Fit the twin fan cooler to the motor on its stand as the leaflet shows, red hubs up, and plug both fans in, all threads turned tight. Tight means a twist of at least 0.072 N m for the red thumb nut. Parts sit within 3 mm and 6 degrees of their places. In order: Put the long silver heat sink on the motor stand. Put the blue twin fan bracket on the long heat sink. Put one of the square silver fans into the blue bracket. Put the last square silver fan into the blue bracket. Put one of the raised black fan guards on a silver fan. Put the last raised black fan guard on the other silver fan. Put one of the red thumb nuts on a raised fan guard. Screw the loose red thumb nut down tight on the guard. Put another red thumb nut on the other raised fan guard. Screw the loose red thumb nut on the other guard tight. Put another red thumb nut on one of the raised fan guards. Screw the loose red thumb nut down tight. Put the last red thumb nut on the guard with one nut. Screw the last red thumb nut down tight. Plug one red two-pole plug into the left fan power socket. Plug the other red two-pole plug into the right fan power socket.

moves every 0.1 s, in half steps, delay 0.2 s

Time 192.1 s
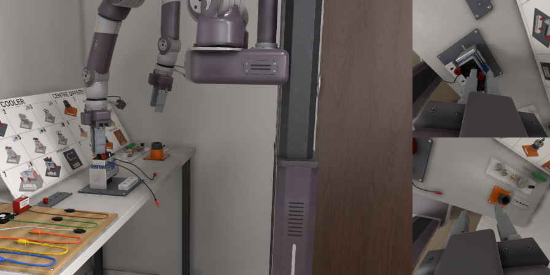C511 R455550628479597514462479590052e478425614 L416575566499600501433499574019e446458543

L502500497501394498500
L501500498500396500500
L501498498500398500500
L503498499500404500500
L501498498500416500500
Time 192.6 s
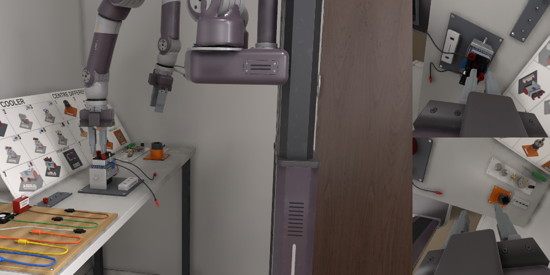C511 R455550628479597514462479590052e478425614 L416575566499600500401499486019e446459543

L501498498502450501500
hold
L501498498500498500500
hold
hold
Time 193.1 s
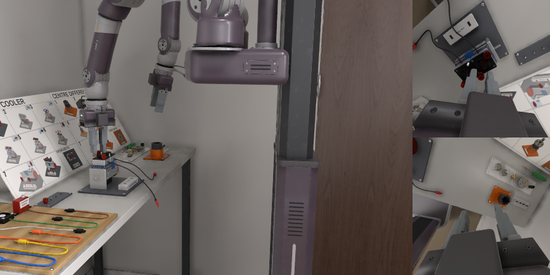C511 R455550628479597514462479590052e478425614 L416575566499600501420500441019e446458543

L502498497500500500491
hold
hold
L501498498500502500497
L501498498500506500494
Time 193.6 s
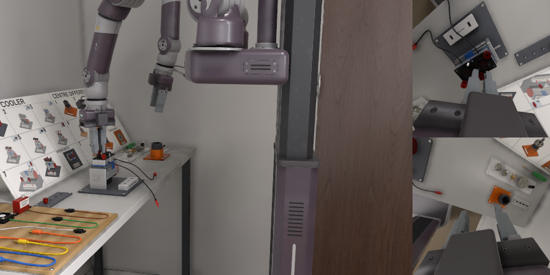C511 R455550628479597514462479590052e478425614 L416575566499600501420500440012e446458543

L501498498500534500494
L501498498502568501500
L501498498502590501500
L501498498500600500500
L501498498499604502500
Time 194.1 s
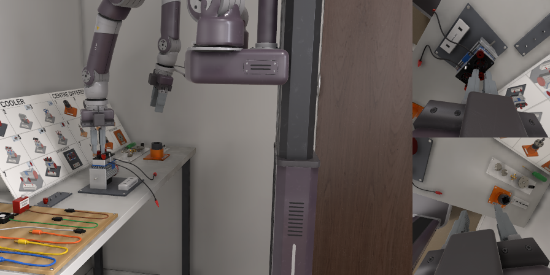C511 R455550628479597514462479590052e478425614 L416575566499600501404500471012e446459543

L503498499499606502500
L503498499500606500500
L503498499500606500500
L503498499500606500500
L504498498500606500500
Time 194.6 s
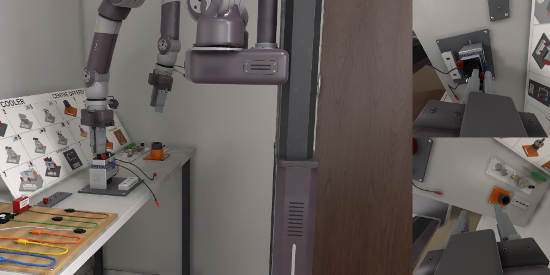C511 R455550628479597514462479590052e478425614 L416575566499600500422499563012e446459543

L502498497500604500500
L502498497500604500500
L504498498500604500500
L504498498500606500500
L504498498500606500500
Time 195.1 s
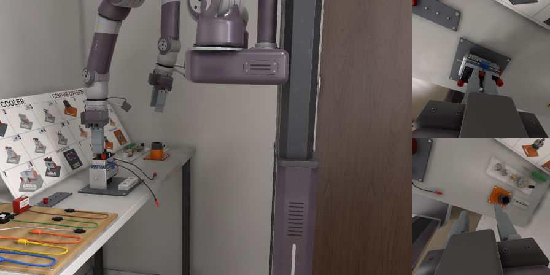C511 R455550628479597514462479590052e478425614 L416575566499600501509499600012e446458543

L502498497499606502500
L502498497499604502500
L502498497499604502500
L502498497500604500500
L502498497500604500500
